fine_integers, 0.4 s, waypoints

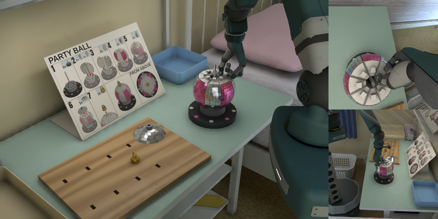R 229 -499 178, 60 -3 -80, -80 4 -60, 0, tips 19 49 120, 17 71 108, 6 44 75. Base. Camera 351 734 833, 5 -84 -55, -100 -5 -1
22883,-49905,17763,-18111,18980,-6311,0,1871,4895,12007,1691,7129,10752,621,4351,7454,0,0,0

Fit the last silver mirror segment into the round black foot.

22889,-49888,17664,-18089,18951,-6328,415,2338,4000,12341,1690,7044,10753,620,4353,7499,3,-2,3
